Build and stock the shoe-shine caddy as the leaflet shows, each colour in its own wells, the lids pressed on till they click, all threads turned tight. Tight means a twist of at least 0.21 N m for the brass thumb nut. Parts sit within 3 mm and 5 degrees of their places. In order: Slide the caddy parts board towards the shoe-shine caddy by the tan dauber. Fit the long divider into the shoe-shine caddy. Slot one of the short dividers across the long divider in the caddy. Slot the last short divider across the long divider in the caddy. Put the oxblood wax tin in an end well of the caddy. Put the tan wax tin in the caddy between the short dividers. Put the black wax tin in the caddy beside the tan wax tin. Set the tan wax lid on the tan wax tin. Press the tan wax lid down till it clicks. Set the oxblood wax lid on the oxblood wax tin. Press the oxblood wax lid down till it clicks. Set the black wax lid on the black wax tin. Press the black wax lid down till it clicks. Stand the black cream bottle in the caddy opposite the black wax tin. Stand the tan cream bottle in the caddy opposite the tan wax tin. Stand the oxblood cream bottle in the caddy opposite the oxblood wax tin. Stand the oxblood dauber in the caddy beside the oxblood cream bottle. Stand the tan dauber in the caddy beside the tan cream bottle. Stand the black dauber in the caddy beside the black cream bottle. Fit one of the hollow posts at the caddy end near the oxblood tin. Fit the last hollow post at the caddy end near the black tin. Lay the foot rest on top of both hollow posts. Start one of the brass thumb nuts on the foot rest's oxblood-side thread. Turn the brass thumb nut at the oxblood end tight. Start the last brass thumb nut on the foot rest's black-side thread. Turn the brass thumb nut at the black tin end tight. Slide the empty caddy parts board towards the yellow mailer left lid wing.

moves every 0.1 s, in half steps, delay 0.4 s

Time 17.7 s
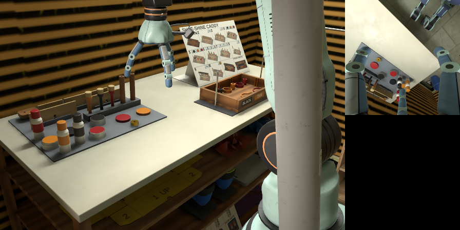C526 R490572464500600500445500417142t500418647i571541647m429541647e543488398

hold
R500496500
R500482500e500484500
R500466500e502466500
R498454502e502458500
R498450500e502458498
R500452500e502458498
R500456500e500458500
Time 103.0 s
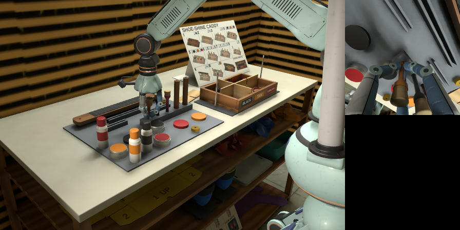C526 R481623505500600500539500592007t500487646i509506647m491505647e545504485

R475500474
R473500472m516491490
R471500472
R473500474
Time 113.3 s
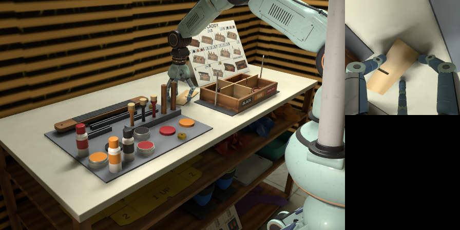C526 R509632568501600501405500531078t500452647i540524647m460523647e558517517

R497500487500472500500t500501500
R497500487500472500500
R497500485500470500500
R499500485500470500500
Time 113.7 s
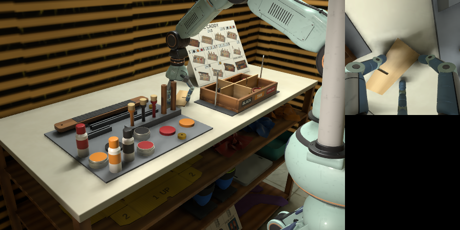C526 R507632565500600501400500509078t500453646i540524647m460523647e556516516

R501500486500470500500t500501501
R503500486500472500500
R503502486500472500500
R503502486500472500500
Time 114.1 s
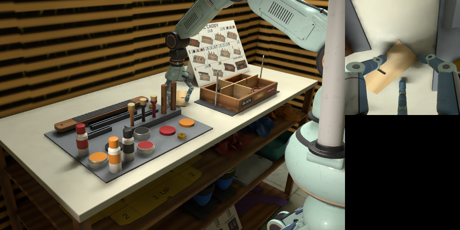C526 R507631562500600501401500487078t500453646i541523647m460523647e556515514

R505502487500470502500
R505502487500470502500
R507502485500472500500
R508502483500472500500
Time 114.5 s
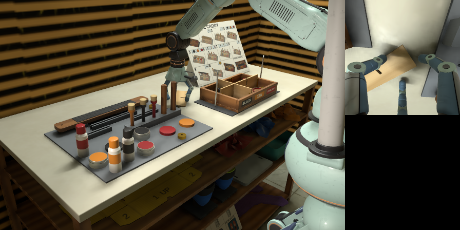C526 R507631559500600501406500465078t500453647i541523647m460523647e556513513

R512500480500472500500
R517500479500472500500
R521500476498476500500t500500499
R524500472498482500500
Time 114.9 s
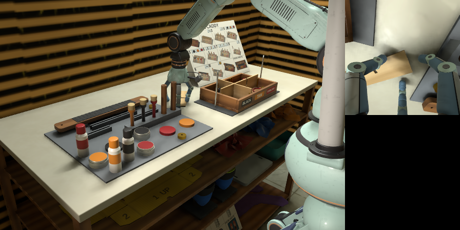C526 R509631556500600501416500445078t500453647i541523647m460523647e557511512

R526500471500488500500t500499500
R526500473
R528500473
R528500475
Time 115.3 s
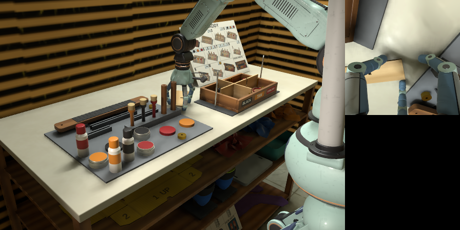C526 R513631551499600500429500430077t500454647i541523647m460523647e558507510

R526500475
R526500473
R528500473
R528500473
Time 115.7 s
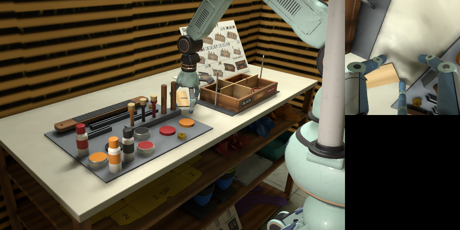C526 R518631545499600501431500427078t500453647i541523647m459523647e560502507

R526500475
R526502475
R528500475
R528500473
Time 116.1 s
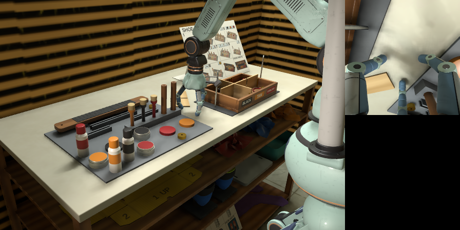C526 R524632539499600501431500428078t500453647i541523647m459523647e562498505

R528500473
R526500475
R526500475
R526500473
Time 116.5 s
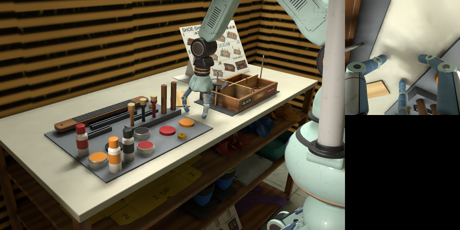C526 R530631533499600501431500428078t500453647i541523647m459523647e564494503

R528500473
R528500473
R526500475
R526500475
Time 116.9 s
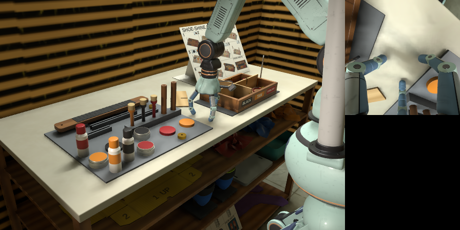C526 R536632527499600501431500428078t500453647i541523647m459523647e566491501

R528500473
R526500475
R523500478
R520500482
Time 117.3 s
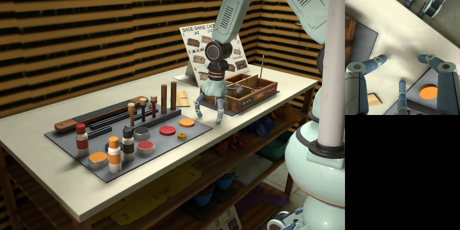C526 R542631521499600501431500428078t500453647i541523647m459523647e568489499

R515500485
R511500488
hold
hold
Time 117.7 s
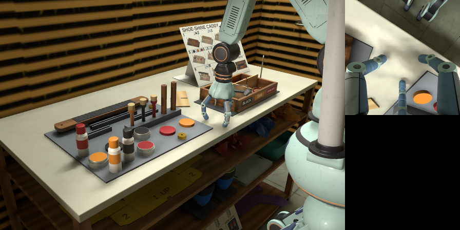C526 R548631516499600501431500428078t500453647i541523647m459523647e570486498

hold
hold
hold
R500484500
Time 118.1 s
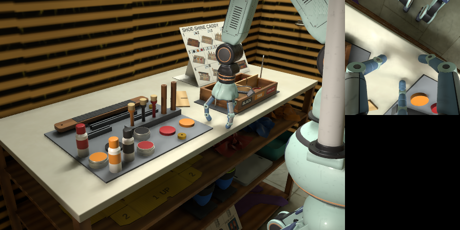C526 R549631514499600500431500428078t500453647i541523647m459523647e571486497

R500462500t500497500i502502500m498502500
R500444502500506500500
R499428506500514500500
R493416513500522500500
R487406522500528500500m499500500
R481404535498530500500
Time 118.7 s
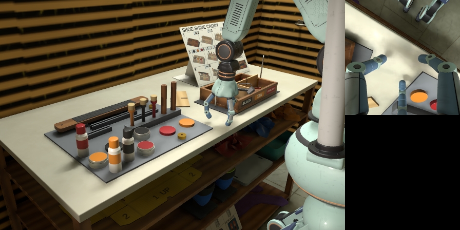C526 R549628514499600500431500428079t500452647i541523647m459523647e573483495

R476408548498532500500
R467420561500532500500
R460432574500532500500
R454450582500530500500
